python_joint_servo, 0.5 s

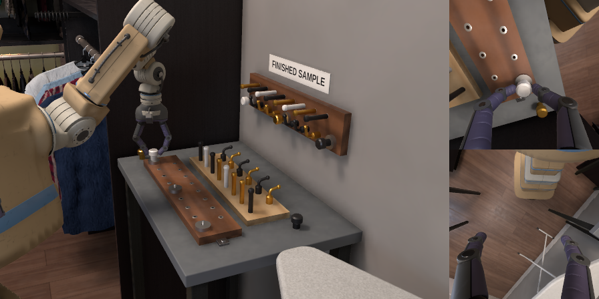R joints 161 5 -117 89 -76 67 75, 324 -123 1105, 0 0 -100, 0 100 0, 126, tips 0 -74 146, 0 74 147. L joints 155 29 63 123 48 33 133, -4 584 920, 0 0 -100, -74 -67 0, 24, tips 0 20 146, 0 -20 147. Torso joints 382. Base. Camera 919 -323 1423, -55 75 -36, 81 59 1
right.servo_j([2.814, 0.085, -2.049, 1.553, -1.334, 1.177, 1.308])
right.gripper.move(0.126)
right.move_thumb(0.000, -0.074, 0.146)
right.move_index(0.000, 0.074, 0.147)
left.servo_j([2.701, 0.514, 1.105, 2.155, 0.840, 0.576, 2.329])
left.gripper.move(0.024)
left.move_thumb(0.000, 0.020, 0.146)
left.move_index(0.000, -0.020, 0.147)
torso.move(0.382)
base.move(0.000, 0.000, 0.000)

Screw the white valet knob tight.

left.servo_j([2.629, 0.548, 1.069, 2.147, 0.950, 0.565, 1.362])
left.gripper.move(0.004)
left.move_thumb(0.000, -0.021, 0.119)
left.move_index(0.000, 0.035, 0.102)
